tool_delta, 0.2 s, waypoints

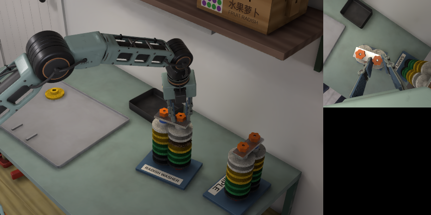R 62 877 1150, 7 95 30, 99 -9 7, 33. Base. Camera 1116, 0 59 80, 100 0 0

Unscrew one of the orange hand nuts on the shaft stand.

R498501501510506428498 B499500500
